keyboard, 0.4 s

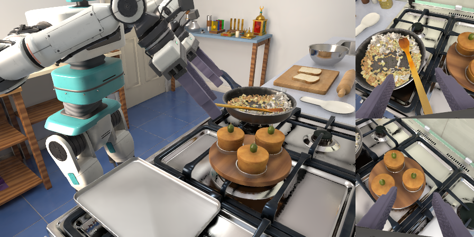R 68 242 520, 61 79 1, 0 1 -100, 69. L 124 284 814, 70 71 -11, -15 0 -99, 80. Base. Camera 493, -1 47 88, 100 3 0

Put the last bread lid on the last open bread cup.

R> a13 r11 s22 q4 l2
